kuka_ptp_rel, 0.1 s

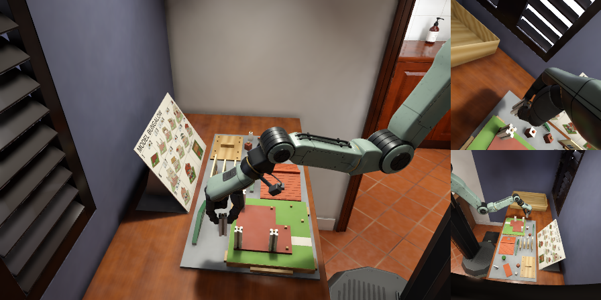R joints -33 21 89 -8 -71 13, 628 349 166, 4 3 -100, 94 34 5, 6, tips 19 37 148, 21 71 150, 8 52 78, -13 50 70. Torso joints 811. Base. Camera 419 915 809, 27 -78 -57, -95 -32 -1

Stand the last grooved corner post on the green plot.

PTP_REL {A1 0.83, A2 -1.64, A3 4.05, A4 -0.12, A5 -2.45, A6 -0.10}
GRIP(0.0)
